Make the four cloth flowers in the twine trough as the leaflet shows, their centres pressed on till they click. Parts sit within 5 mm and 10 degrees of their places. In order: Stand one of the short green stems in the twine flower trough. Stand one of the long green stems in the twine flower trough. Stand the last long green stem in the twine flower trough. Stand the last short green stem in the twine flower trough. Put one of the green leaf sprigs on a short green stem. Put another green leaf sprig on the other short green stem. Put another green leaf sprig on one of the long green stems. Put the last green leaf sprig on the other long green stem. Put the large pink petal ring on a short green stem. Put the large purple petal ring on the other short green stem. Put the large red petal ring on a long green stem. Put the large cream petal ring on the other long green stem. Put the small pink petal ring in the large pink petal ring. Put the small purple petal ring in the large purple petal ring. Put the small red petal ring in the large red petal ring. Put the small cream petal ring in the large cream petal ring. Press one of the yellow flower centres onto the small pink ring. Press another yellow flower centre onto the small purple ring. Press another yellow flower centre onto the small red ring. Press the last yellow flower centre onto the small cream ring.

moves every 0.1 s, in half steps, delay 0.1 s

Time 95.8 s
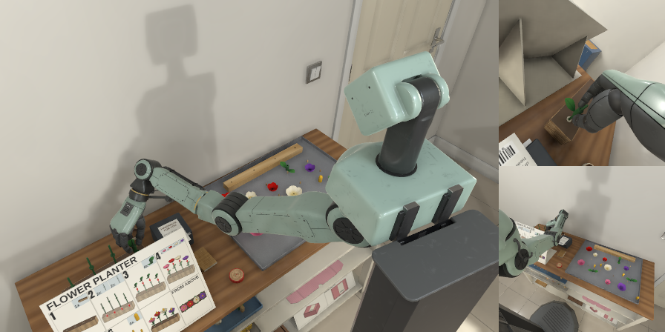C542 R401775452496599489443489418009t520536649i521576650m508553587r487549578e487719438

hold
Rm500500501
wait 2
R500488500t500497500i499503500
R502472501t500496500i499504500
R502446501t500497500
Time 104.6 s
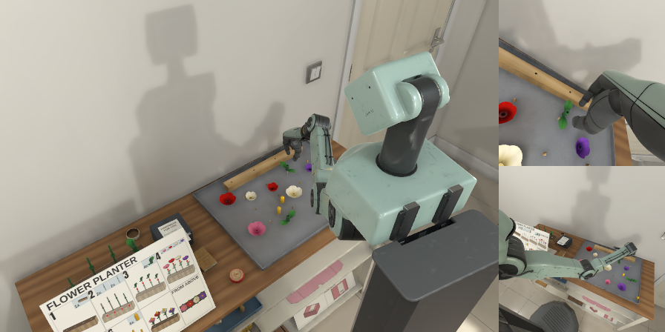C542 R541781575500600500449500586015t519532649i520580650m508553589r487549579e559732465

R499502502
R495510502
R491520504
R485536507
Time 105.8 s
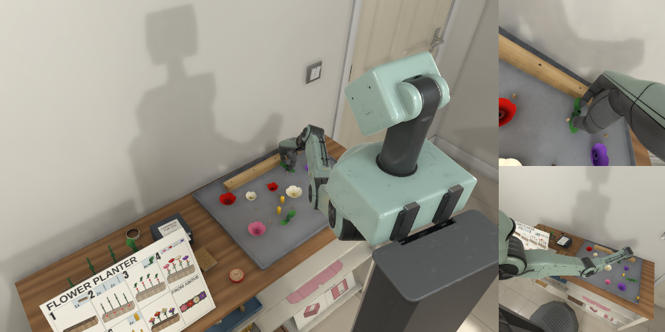C542 R538795576500600499449500586015t519532649i520580650m508553589r487549579e558729468

hold
Rt500504500i500497500
Rt500507500i501494500
hold
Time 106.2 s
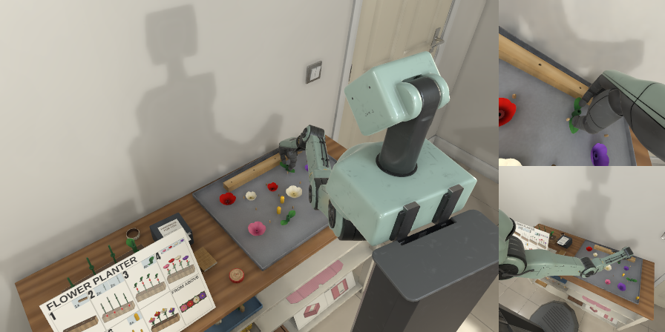C542 R538796576500600499449500586012t519534649i520578650m508553589r487549579e558729468

R500500500t500505500i501494500
Rt500502500i500497500
Rt500504499i500496499m500500499r500500499
Rt500504499i500496499m500500496r500500497
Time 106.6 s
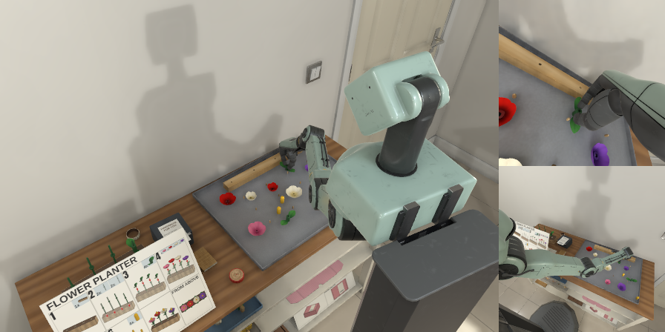C542 R538796576500600499449500586004t520540649i521572650m508553589r487549579e558729468

Rt500504499r500500496
Rm500500496
Ri501497499m500500497r500501497
Rt501504499
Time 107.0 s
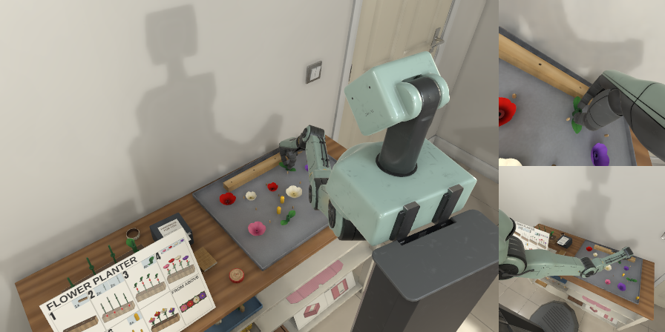C542 R538796576500600499449500586002t519541649i521571650m508553585r487549575e558729468

Rm500500498
R500498500
R500490500
R500478500
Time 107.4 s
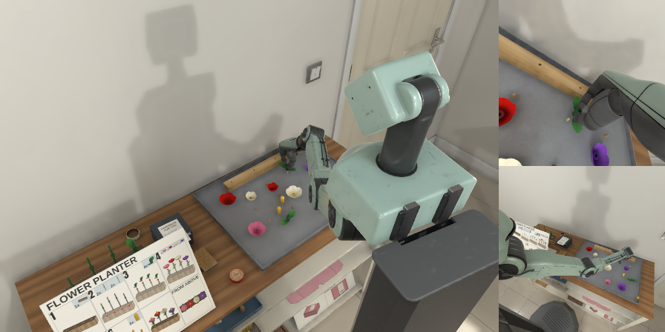C542 R538795576500600499449500586001t519541648i522571650m508553582r487550574e558729468

R500464500
R500458500
R501466498
R499478497
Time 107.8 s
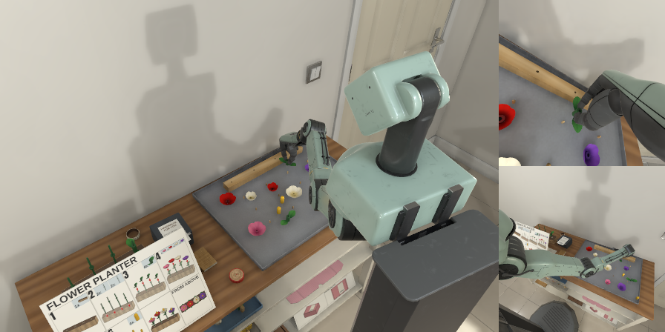C542 R538788576500600500449500586001t519541648i522571650m508553582r487550574e558730467

hold
R499498502
hold
hold
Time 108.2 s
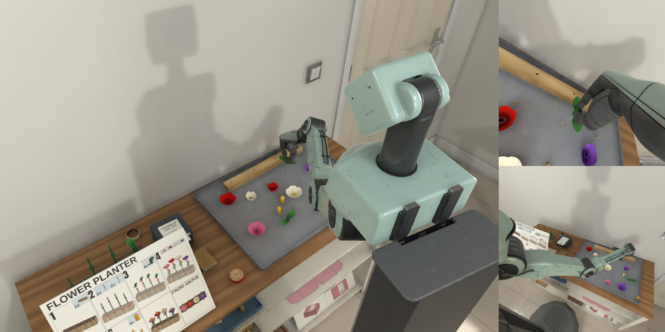C542 R538786576500600499449500586001t519541648i522571650m508553582r487550574e558730467

hold
hold
R498498499t502503499i500497499
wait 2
R490496492
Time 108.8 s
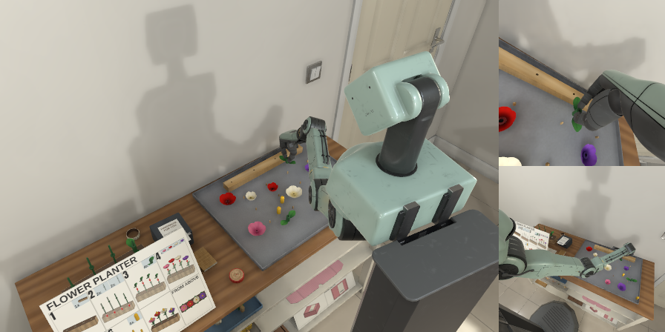C542 R538786576500600499449500586001t520541648i522570650m508553582r487550574e558730467

R478490481
R459484466
R441476450
R422472435
